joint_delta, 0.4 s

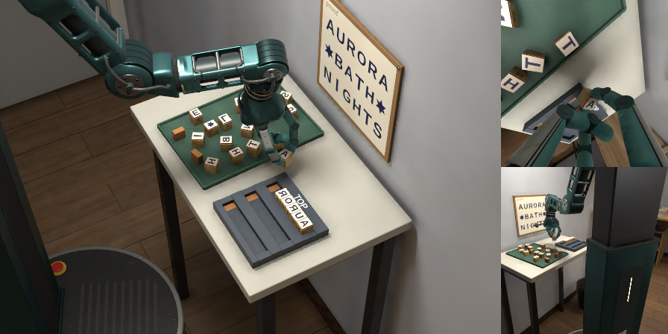R joints -1 21 75 13 -109 44, 518 -5 74, 29 -24 -93, 70 -60 38, 32, tips 0 30 107, 19 11 156, -19 11 156. Torso joints 791. Base. Camera 391 -1190 1357, 4 67 -74, 100 -8 -2

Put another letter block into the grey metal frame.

R560487506537550687486t500500500i488492495m513493495 B500500500
